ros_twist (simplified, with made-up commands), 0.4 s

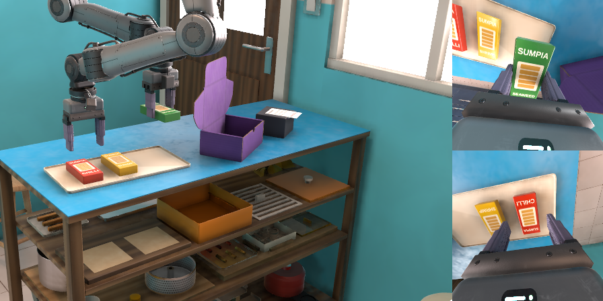R -101 -17 105, 0 0 -100, -100 6 0, 76. L 136 -25 159, 0 0 -100, 100 5 0, 57. Base. Camera -745 -1317 622, 62 70 -35, 76 -65 5

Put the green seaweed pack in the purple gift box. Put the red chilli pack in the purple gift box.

right_twist: {linear: {x: -0.001, y: 0.025, z: -0.097}, angular: {x: 0.00, y: 0.00, z: 0.00}}
right_gripper: {position: 0.076}
left_twist: {linear: {x: 0.000, y: 0.000, z: 0.000}, angular: {x: 0.00, y: 0.00, z: 0.00}}
left_gripper: {position: 0.055}
cmd_vel: {linear: {x: 0.000, y: 0.000}, angular: {z: 0.000}}
